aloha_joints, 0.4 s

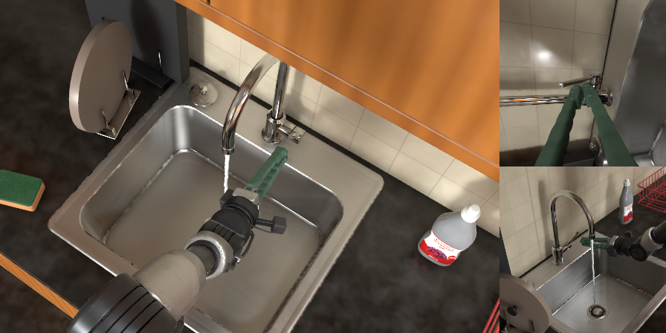R joints 107 48 15 97 -14 -38 -109, -6 -796 1019, 8 -96 -26, -31 23 -92, 0. Torso joints 177. Camera -241 -226 2115, 22 -42 -88, -83 -55 5
[1.867, 0.846, 0.260, 1.696, -0.239, -0.665, -1.902, 0.00, 0.177]

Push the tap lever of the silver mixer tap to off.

[1.869, 0.850, 0.261, 1.688, -0.243, -0.662, -1.899, 0.00, 0.177]
